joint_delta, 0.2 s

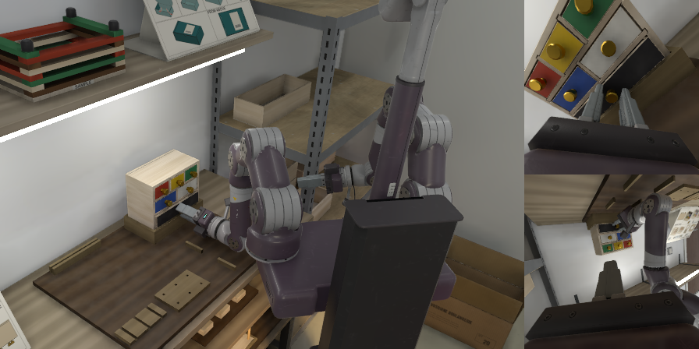R joints 4 25 49 98 -80 -74 9, 421 0 211, 26 93 -26, -96 28 1, 0. L joints 4 56 61 70 40 -95 126, 484 358 87, 73 68 -1, 35 -38 -86, 30. Torso joints 773. Base. Camera -866 490 1042, 83 -23 -51, -22 -97 8

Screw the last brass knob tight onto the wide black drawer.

R500500500500500500500501 L501486533470497505760500 B500500500
